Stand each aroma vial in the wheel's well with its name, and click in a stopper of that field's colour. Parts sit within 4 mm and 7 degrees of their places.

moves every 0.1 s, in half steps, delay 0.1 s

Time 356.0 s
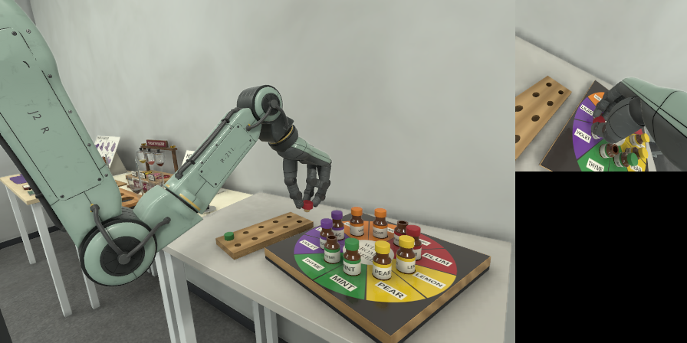C514 R527560411499600500585501553013t521540648i531568649m507575651r487552568e445548350

R606492481500506497500
R604492481498506499500
R604494481500506497500
R604494481501506498500
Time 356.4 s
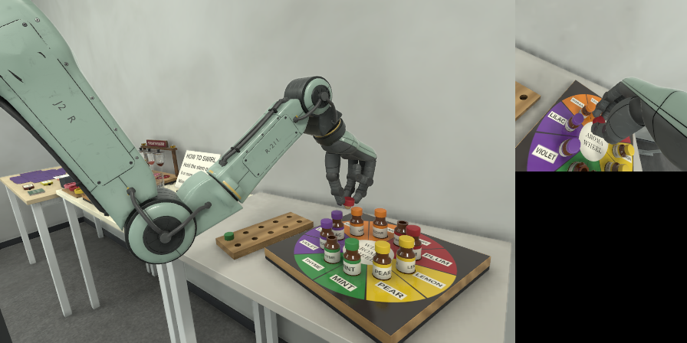C514 R550558407499600500587501550014t521539648i531568649m509575651r487552568e461543354

R601496482
R588514484500504497500
R569532488
R538534496500504497500
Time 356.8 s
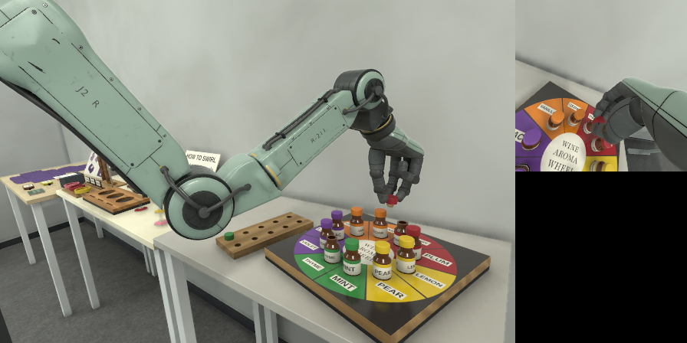C514 R572558402499600500588501547014t521539648i531568649m509575651r487552568e475535355

R513528501
R499518502
R496510502
R499504502
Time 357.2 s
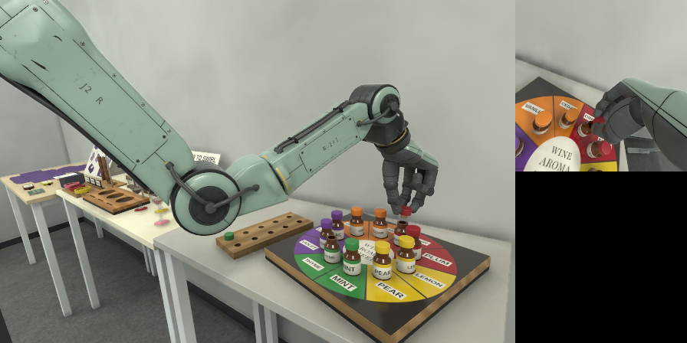C514 R577564401499600500589501546014t521539648i531568649m509575651r487552568e477534355

Rt500533487i497489496
hold
hold
R499506502
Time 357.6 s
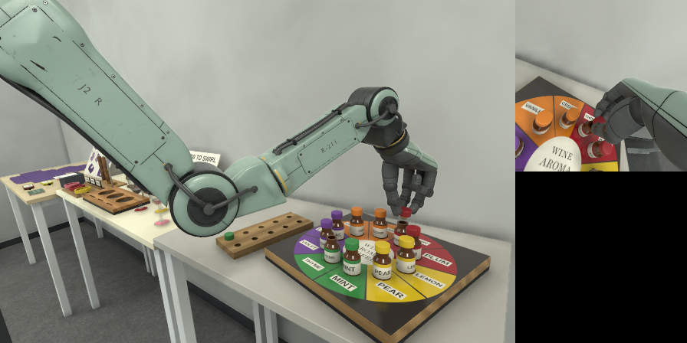C514 R577565402500600500589500546014t520539648i531568649m509575651r487552568e476535355

R499512504
R499516504
R499516502i498490496m498477488
R497514500
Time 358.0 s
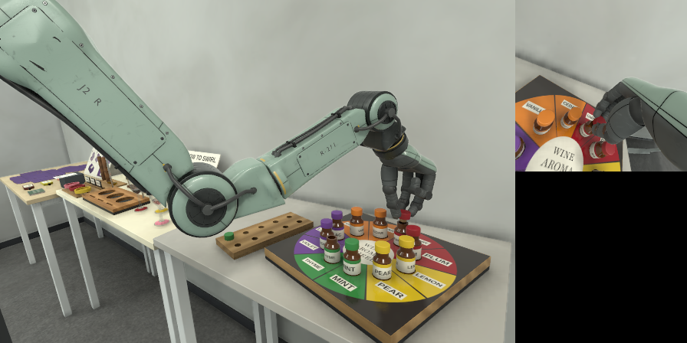C514 R577567402500600500589500546014t519538649i530568649m509575651r487552568e476535355

R497512500
R500508500
hold
Rt504534486
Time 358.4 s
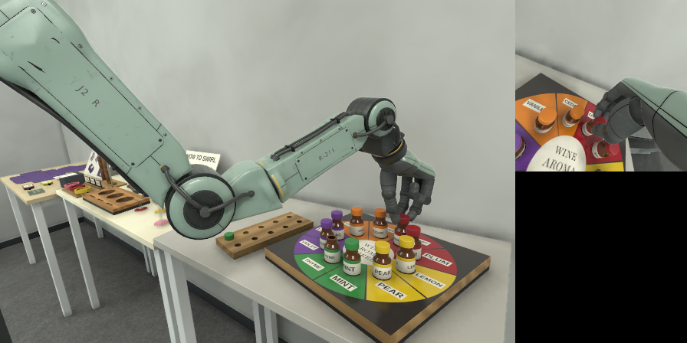C514 R577569402500600500589500546014t518538649i531568649m509575651r487552568e475535355

hold
R500504500
R500510500
R498518499
R498524499
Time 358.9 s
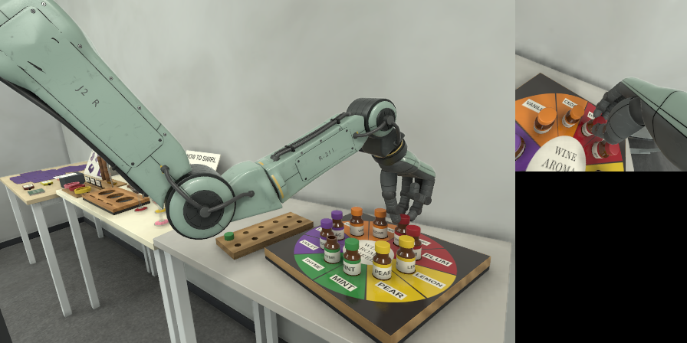C514 R577570402500600500589500546014t518538649i531568649m509575650r487552568e475535355

R498530499t505535486
R498532499
Ri497487495m498482492
hold
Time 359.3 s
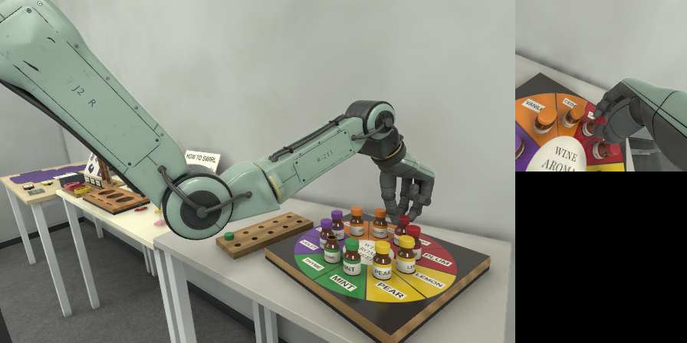C514 R577570402501600500589499546014t519538649i530568649m508575650r487552568e475536355

hold
R498522499
R500514497
R501500498
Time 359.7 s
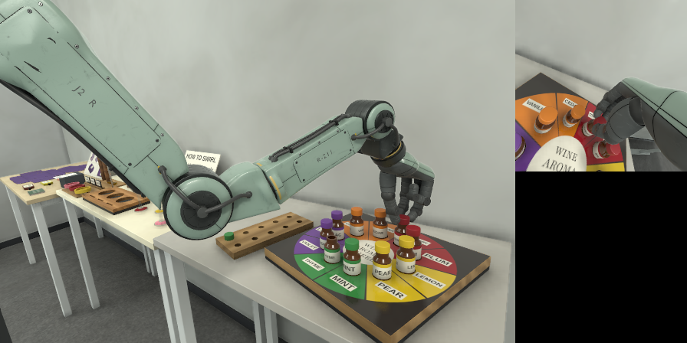C514 R577570403501600500589499546014t518538648i530568649m507575650r487552568e475536355

R501486498
R500482500
R500482500
R500496500
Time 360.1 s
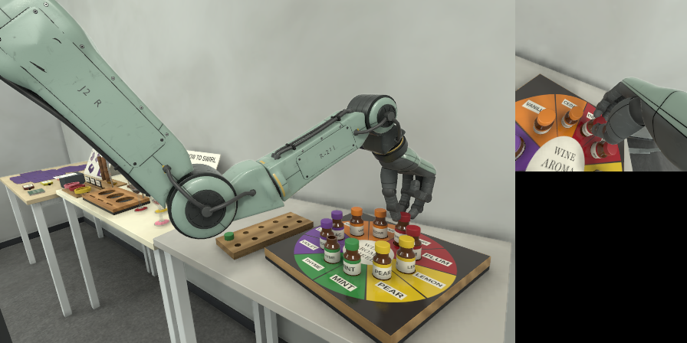C514 R577567402500600500589500546014t519538649i530568649m507575650r487552568e476535355

R500500500t503529490i498489496m500484494r500500499
Rt503525491i499491496m500486494
hold
hold
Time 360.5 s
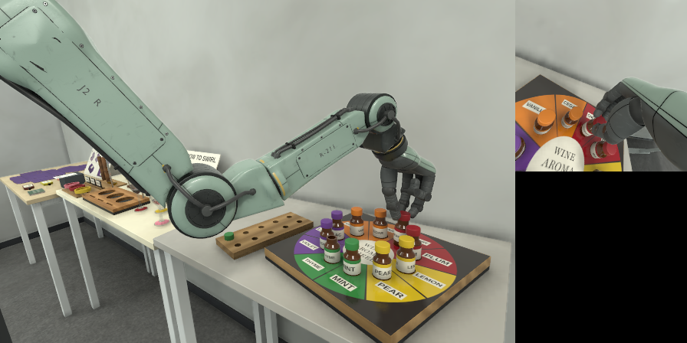C514 R577567402500600500589500546015t519538648i531569649m507576651r487552567e475535355

hold
R500508500t501519494i498493497m500489495
R500516500t500506499i499498500m500496499
R500516500t500499500i501500500m500500501
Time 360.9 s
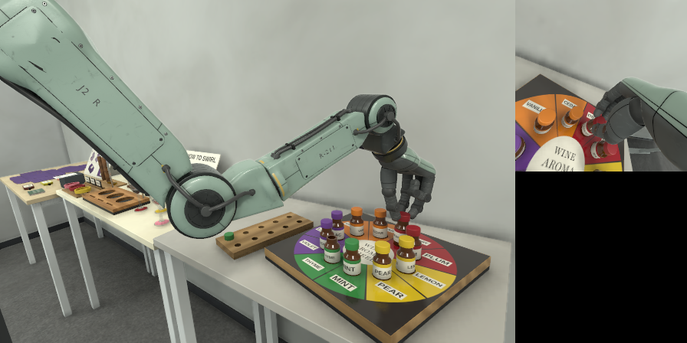C514 R577569402500600500589500546016t519537649i530569649m507576651r487552567e475535355

R500510500i501500500m500501500
Ri500501500
Rt500500499m500501500
Rt500498500i499504500m500503500
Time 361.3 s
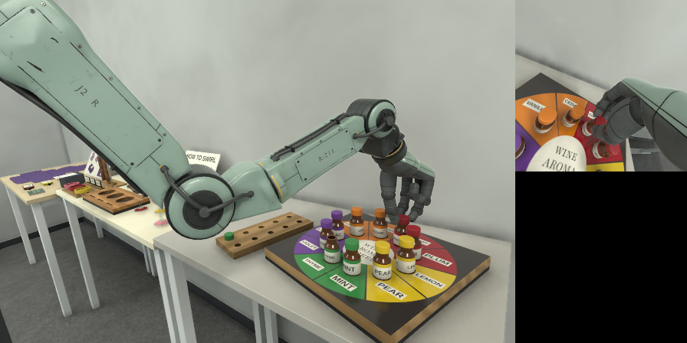C514 R577570402500600500589500546019t519536649i531570649m507577651r487552567e475536355

R500502500t500494500i500510500m500507499r500498504
R500490500t500490500i500514500m500509499r500497507
R497474500t500490500i500513500m501509499r500497509
R483456504500498500500t500493500i500509501m501506500r500499507
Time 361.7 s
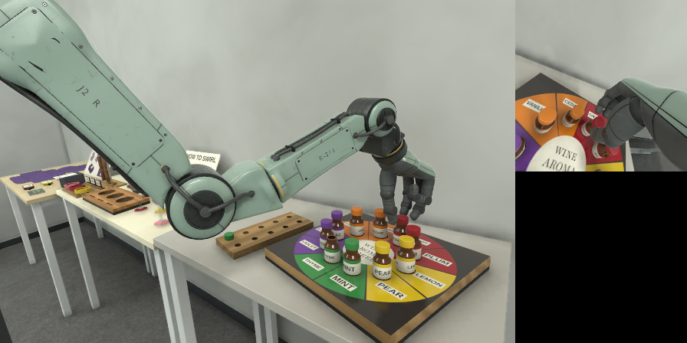C514 R577568402500600500589500546040t519526648i531584649m508587650r487549574e475535355

R465446510500496500500r500500505
R437464517500494500500r500500503
R412492525500492500500i500501500
R401506525499490502500r500500501
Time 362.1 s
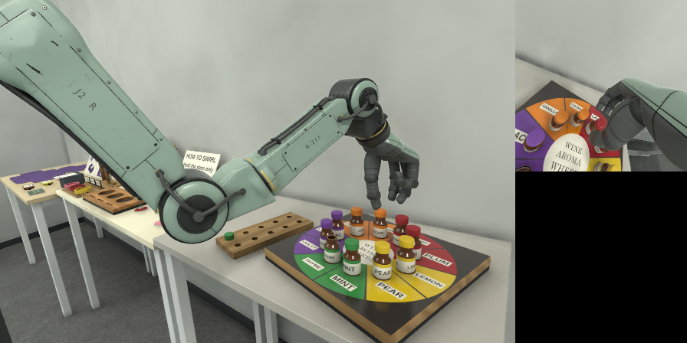C514 R567560405501600500587499549047t519523649i531589650m508590650r487549579e472537355

R400510527500490503500
R403510527500490503500
R401512525499490502500
R400510527500490500500
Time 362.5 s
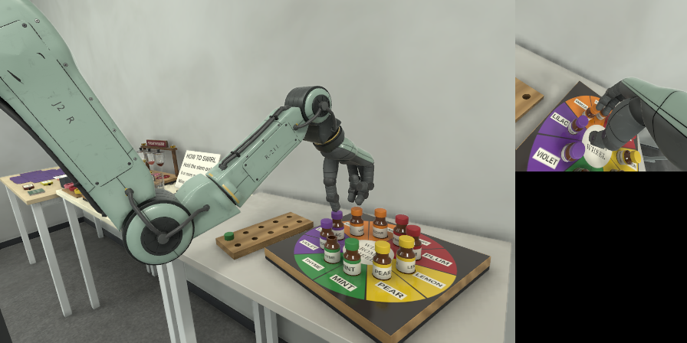C514 R545562411501600500584499555047t519523649i531589650m508590650r487549579e457544353

R400510527502490501500
R403510527500490503500
R403510527500490503500
R403510527500490503500
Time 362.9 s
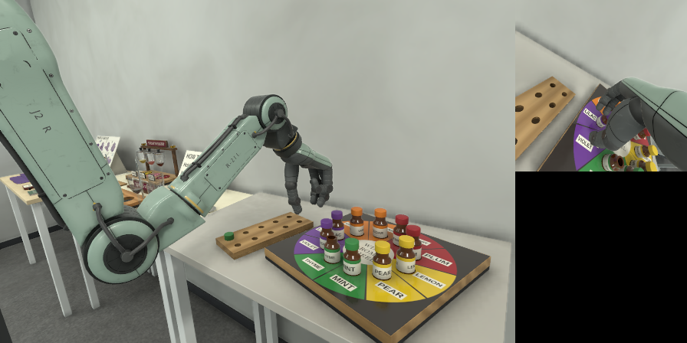C514 R523564417501600500579499561047t519523649i531589650m508590650r487549579e444548350

R401510525499490502500
R401510525499492502500
R403510527502492501500
R403510527502490501500
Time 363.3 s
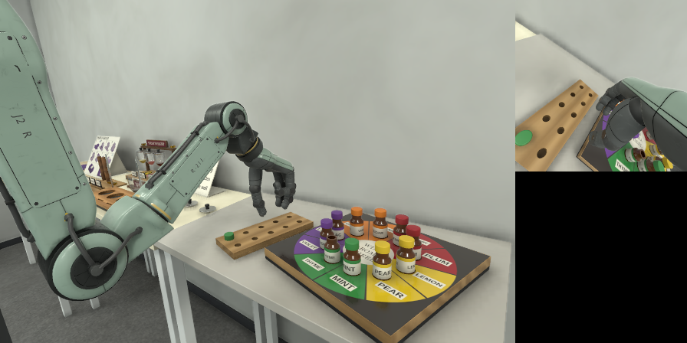C514 R501566422501600500575500566047t519523649i531589650m508590650r487549579e432550344

R404512525500490503500
R407518525500490503500
R414526523502490501500
R435544517
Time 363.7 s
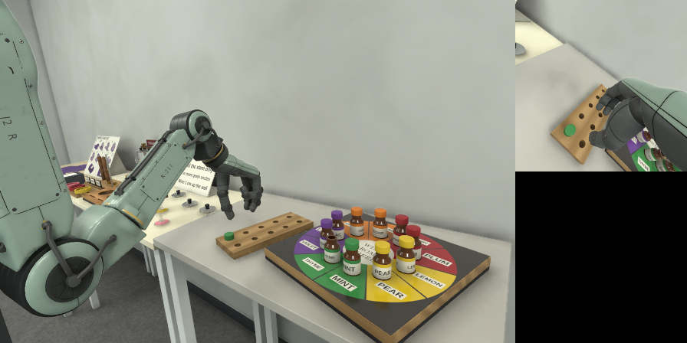C514 R480569428501600500570500571047t519523649i531589650m508590650r487549579e425551337

R460558510500496503500
R482550506
R496530502
R500516500500500500500
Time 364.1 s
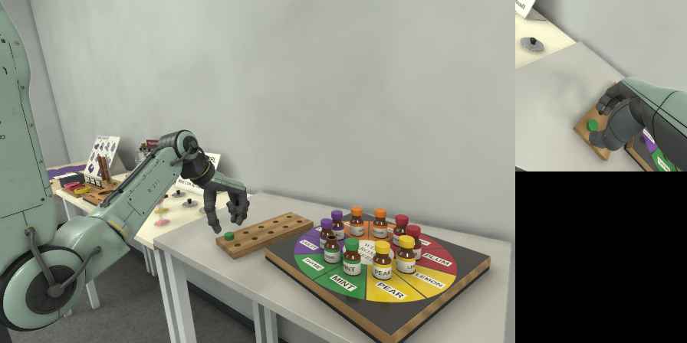C514 R473580430500600500568500573047t519523649i531589650m508590650r487549579e422551331

R500508500
hold
hold
hold
R500510500t500503500i500496500m500496500
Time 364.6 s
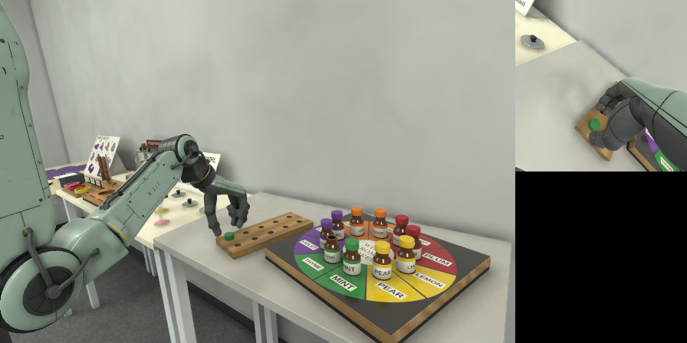C514 R473581430500600500568500573047t519523649i531589650m508590650r487549579e422551331

R500522500t500505500i500495500m500495500
R500526500i500495500m500495500
R500522500t500504500i500495500m500495500
R500514500t500504500i500495500m500495500
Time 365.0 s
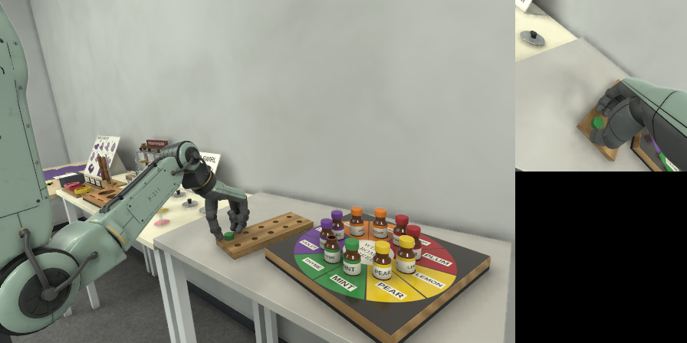C514 R473586430500600500568500573038t519527649i531584650m508584650r487549579e421551330

Rt500504500i500495500m500495500
Rt500504500i500494500m500495500
Rt500504500i500494500m500495500
Rt500505500i500494500m500495500
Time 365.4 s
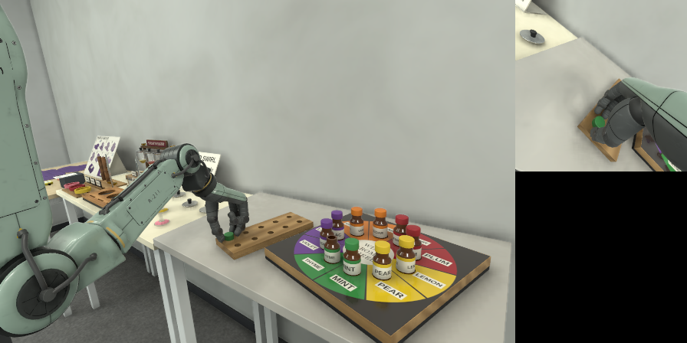C514 R473586430500600500568500573027t519531649i531578650m508578650r487549579e421551329

Rt500505500i500494500m500495500
Rt500505500i500493500m500495500
Rt500501500i500493500m500500499
Ri500493499
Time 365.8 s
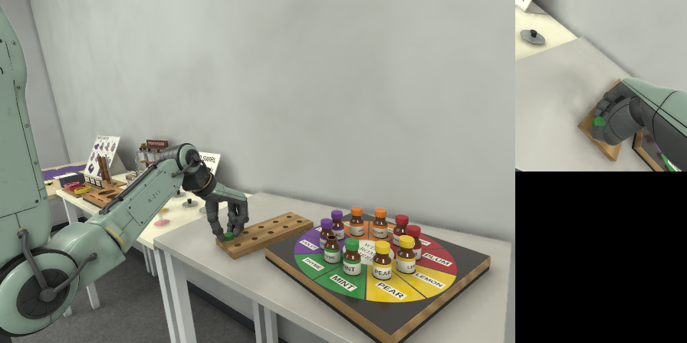C514 R473586430500600500568500573020t519533649i531571651m508574651r487549579e421551329

Rt501510498i499496498m500495498
Rt502524493i498491496m499488496r500500497
Rt504536487i496486494m499484494r500500496
Rt504538485i496483493m499483492
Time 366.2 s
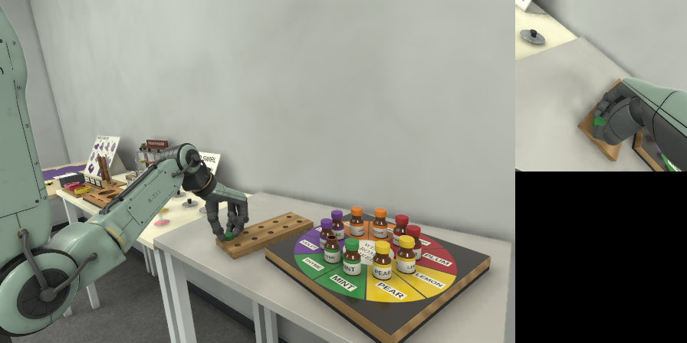C514 R473586430500600500568500573016t519535649i531569650m508572650r487549578e421551329

Rr500500497
R500500500t504536486r500500497
R500488500r500500497
R503472497r500501497
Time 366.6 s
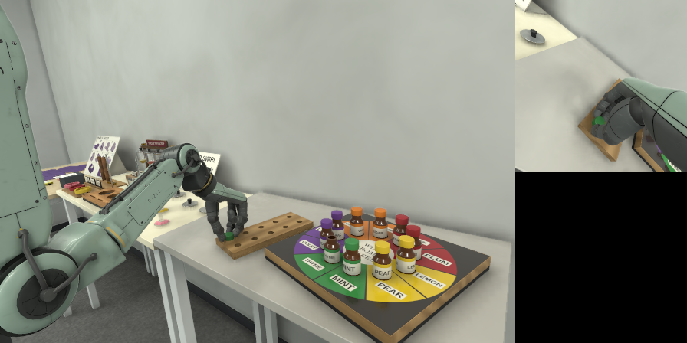C514 R472586430500600500568500573016t520536649i531569650m508573650r487549573e421551329

R515450489
R531436479500504500500r500501497
R557448465500506500500
R579468452500508500500m499482492r500501497
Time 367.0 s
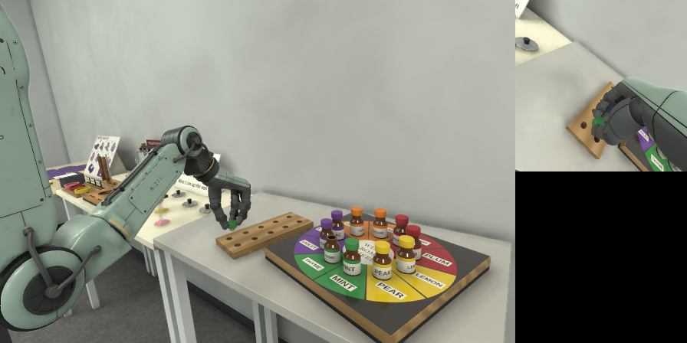C514 R480574426500600500570500571016t520536649i531569650m508573650r487550570e422551332

R588478444500508500500
R590478443498510499500
R590478443498510499500
R588480444498510499500
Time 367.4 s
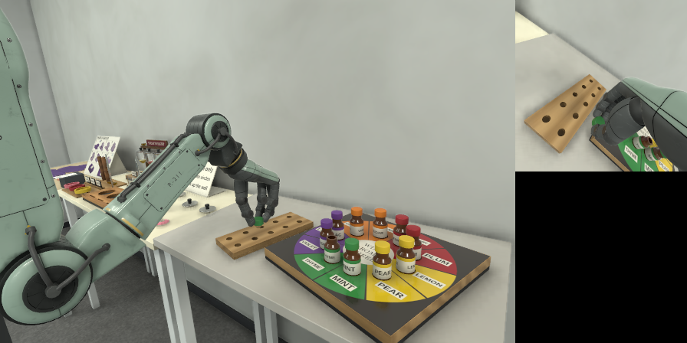C514 R497570415500600501574500567016t520536649i531569650m509573650r487551568e424551335

R588480444498508499500
R588480444498508499500
R590478443498510499500
R587480443498510499500
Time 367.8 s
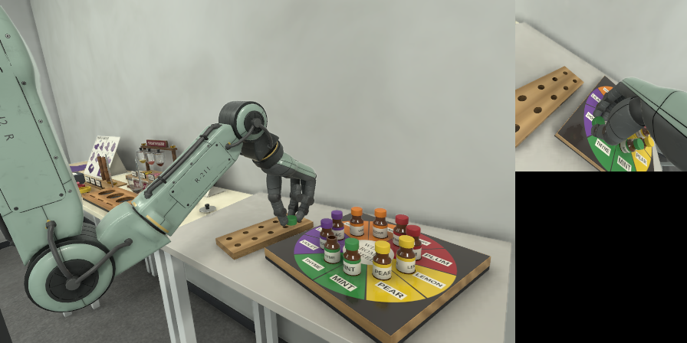C514 R516565402500600501578500562016t520536649i531569650m509573650r487551568e431551340

R581486449498508499500
R571496455500508500500
R543508471
R515516489498502499500
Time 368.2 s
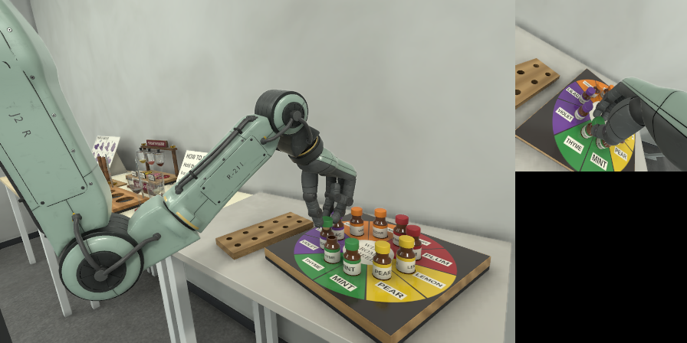C514 R534564391499600501582500557016t520536649i531569650m509573650r487551568e443549343

R501516498
R499510502t503535486i497484494m498481491r500501500
hold
hold
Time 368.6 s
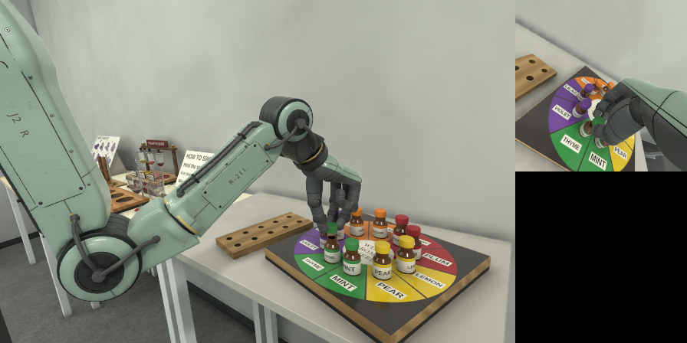C514 R534566391500600500582500557016t520536649i531569650m510573650r487551568e442549342

hold
R500500500
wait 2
R503506500
R503514500
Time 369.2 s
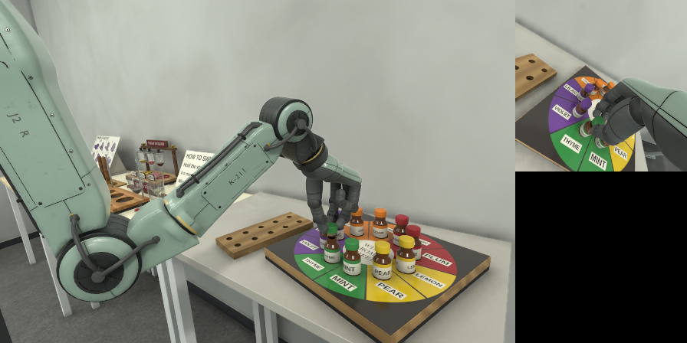C514 R534566391500600500582500557016t520536649i531569650m510573650r487552568e442549342

R503516500
R500514500
R500508500
hold
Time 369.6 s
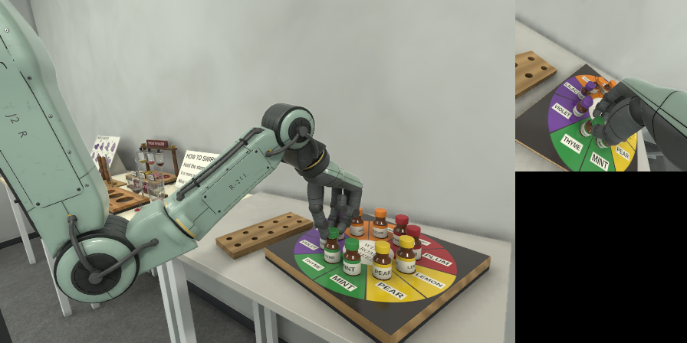C514 R535569391500600500582500557016t520536649i531569650m510573650r487552568e441550342

hold
R500508500m497480490
R500516500
R498524499
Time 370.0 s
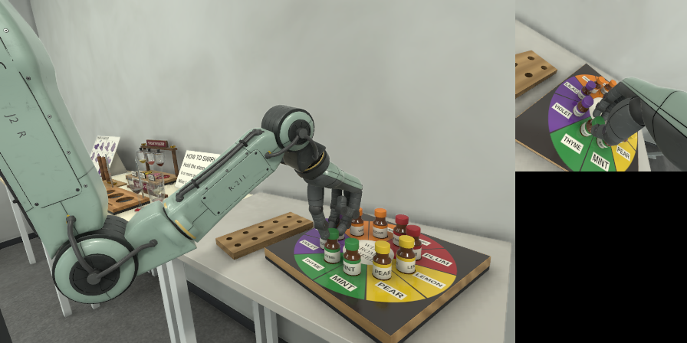C514 R535570391500600500582500557015t520536649i531568650m508572649r487552568e440550342

R498530499
R498530499t504536486i496483493m500483493
hold
hold
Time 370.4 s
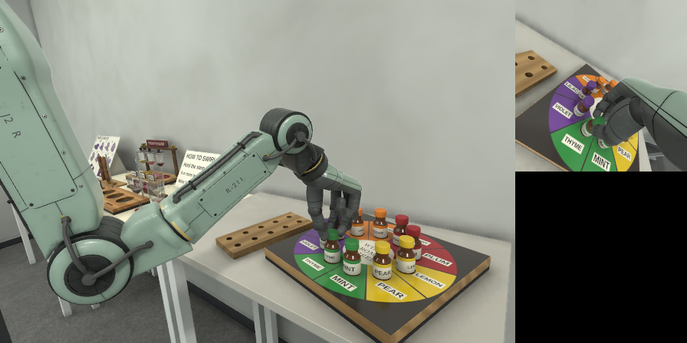C514 R534570391501600501582499557015t520536648i531568650m508572649r487552568e440550341

R501516498
R501502498
R501494498
R500486500
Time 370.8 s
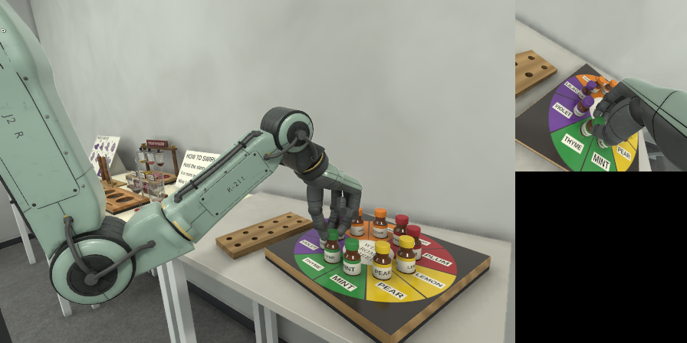C514 R534570391500600500582500557015t520536649i530569650m509572650r487552568e440550342

R498484499t503529490i498486495m499485494r500500499
R498488499t502526491i498488495m499487494
R500494500t502526492
hold
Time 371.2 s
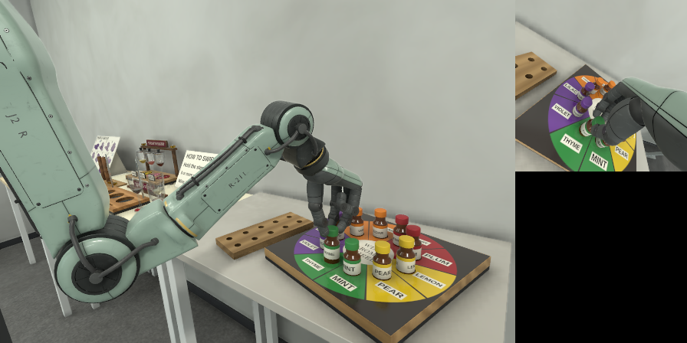C514 R534567391500600500582500557016t520536649i531569650m509573650r487552567e441550342

hold
R500498500
hold
hold
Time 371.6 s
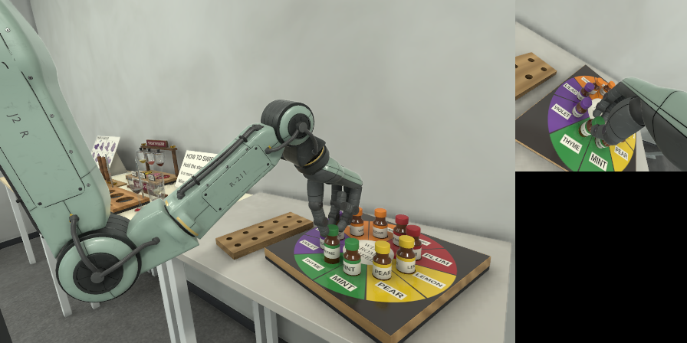C514 R535567391500600500582500557016t520535649i531569650m509572650r487552567e441550342

R500510500t501520494i498491497m499490496
R500518500t500507499i499497499m500497499
R500516500t500499500i500501500m501500500
R500508500m500501500
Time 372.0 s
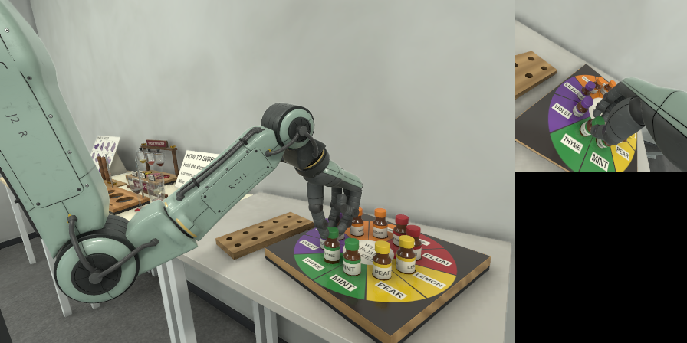C514 R535569391500600500582500557017t520535649i531569650m508573650r487552567e441550342

Ri500501500
Rt500500499i500501500m500501500
R500504500t500498500i500503500m500503500
R500502500t500494500i500509500m500507500r500499504
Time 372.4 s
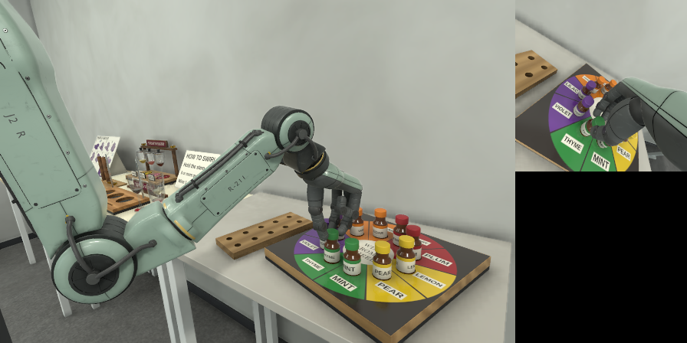C514 R535570391500600500582500557020t520533649i531571650m508574650r487552567e440550342

R500492500t500491500i499515500m500511500r500497507
R500476500t500491500i499514500m500510500r500497508
R500450500t500492500i500511500m500510500r500499507
R498430499t500493500i500508500m500509500r500500505
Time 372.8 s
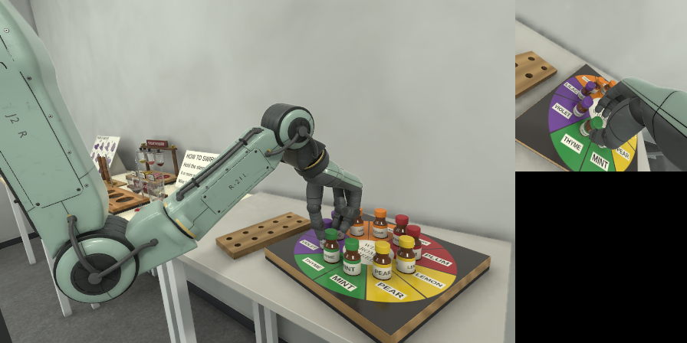C514 R535568391500600500582500557041t520524649i531585650m509585650r487549573e441550342

R491416495m500506500r500500504
R482410490t500499500
R469420484
R462436480
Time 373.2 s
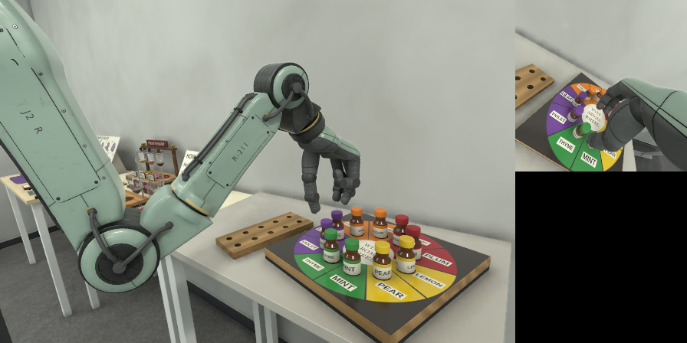C514 R533550390500600500582499557056t520518649i531593650m509594650r487548579e448548345

R468458485
R479476490
R490490496
hold
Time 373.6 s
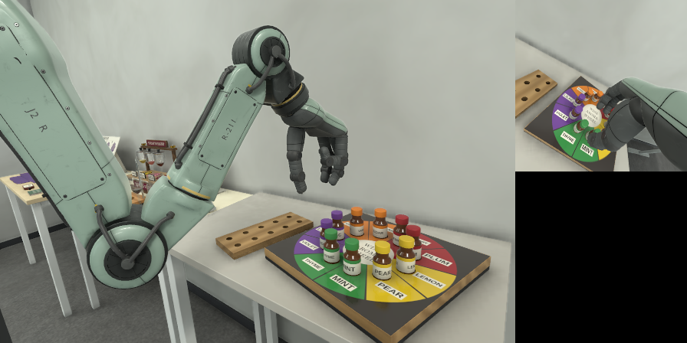C514 R526540386500600500582499557055t520519649i531593650m509594650r487548580e450547345

hold
R500500500
hold
hold
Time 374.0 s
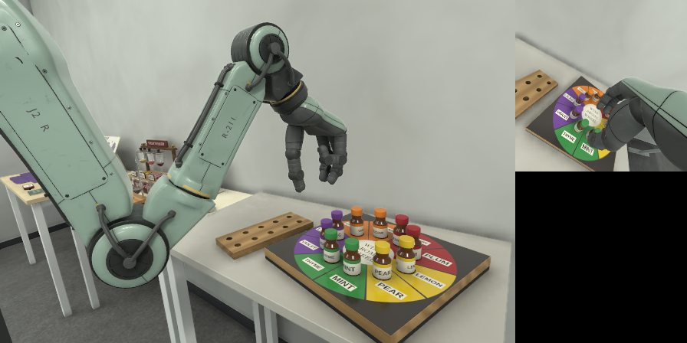C514 R526540386500600500582500557055t520519649i531593650m509594650r487548580e451547345

hold
hold
hold
hold
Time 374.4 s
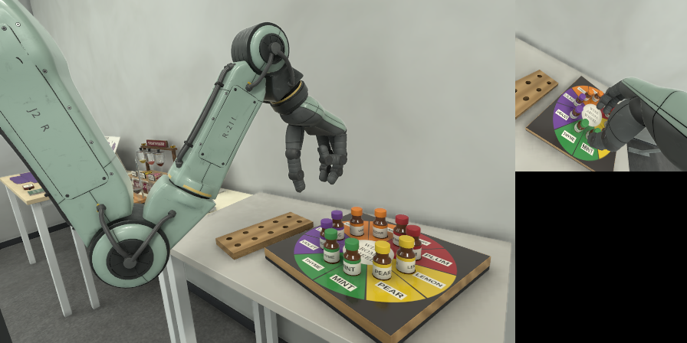C514 R526540386500600500582500557055t520519649i531593650m509594650r487548580e451547345

hold
hold
hold
hold
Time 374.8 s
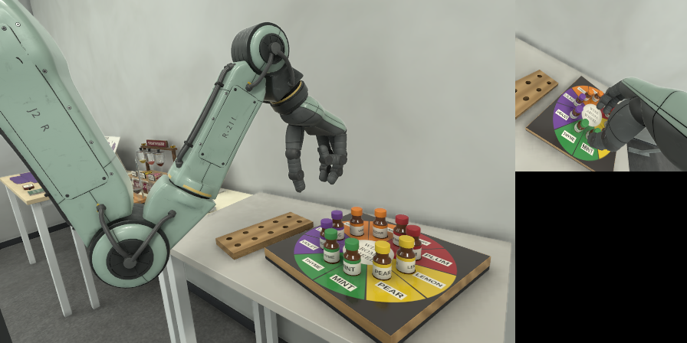C514 R526540386500600500582500557055t520519649i531593650m509594650r487548580e451547345

done
